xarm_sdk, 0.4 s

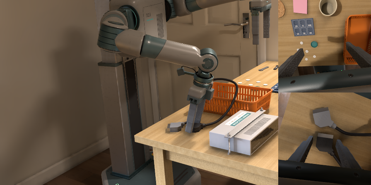R 555 -467 20, -26 -3 -97, -9 100 0, 70. L 668 -22 259, 0 0 -100, 0 -100 0, 128. Camera 1199 -1677 594, -56 77 -30, 82 56 -10
right.set_servo_cartesian([554.9, -466.6, 20.3, -179.9, -15.0, -174.9])
right.set_gripper_position(462)
left.set_servo_cartesian([668.5, -22.1, 259.4, -179.9, 0.1, 0.0])
left.set_gripper_position(850)

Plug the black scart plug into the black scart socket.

right.set_servo_cartesian([554.3, -466.6, 19.8, -180.0, -15.0, -174.8])
right.set_gripper_position(242)
left.set_servo_cartesian([668.4, -22.2, 259.4, -179.9, 0.1, 0.0])
